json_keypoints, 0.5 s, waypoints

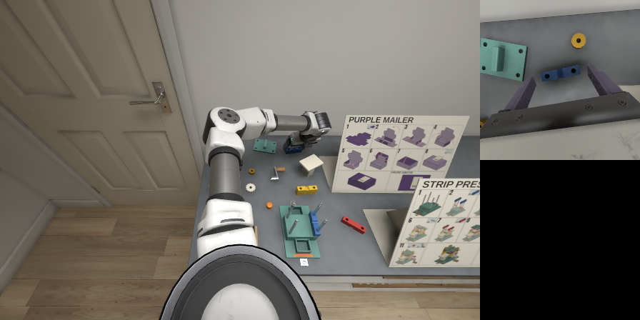R 851 -251 48, 42 7 -91, 18 -98 0, 94. Base. Head 0 50. Camera 247 0 671, 64 0 -77, 0 -100 0
{"arm": {"points": [801.1, -259.4, 156.9, 841.0, -194.8, 47.9, 861.2, -307.1, 48.4]}, "base": [0.0, 0.0, 0.000], "head": [0.001, 0.874]}

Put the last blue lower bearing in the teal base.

{"arm": {"points": [806.8, -258.4, 127.9, 846.9, -193.8, 18.9, 866.9, -306.1, 19.5]}}
